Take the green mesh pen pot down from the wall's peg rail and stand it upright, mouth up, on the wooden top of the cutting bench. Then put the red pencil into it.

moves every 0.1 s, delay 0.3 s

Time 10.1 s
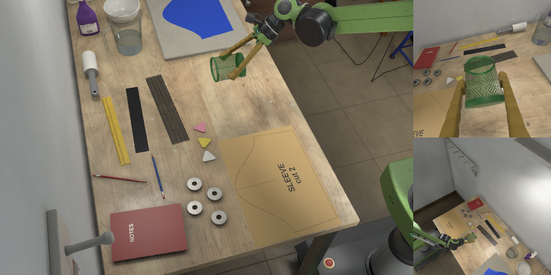C553 R520751510431569481474501596081e661643440

R503529503
R502516501
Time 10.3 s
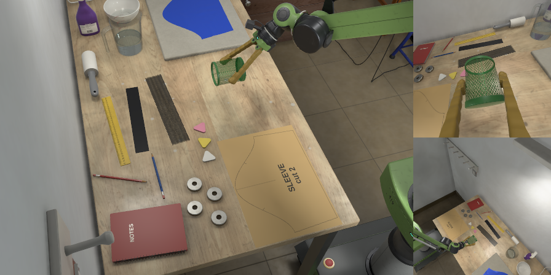C553 R520761515430569481474501596081e656646446

hold
hold
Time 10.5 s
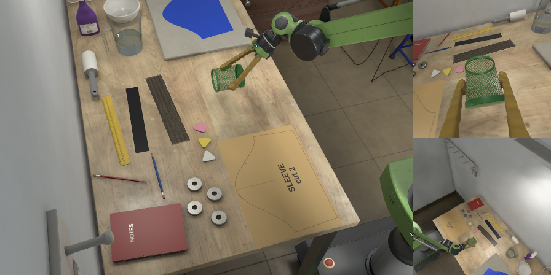C553 R521770516430569481474500597081e652648450

hold
R501499500500500501500
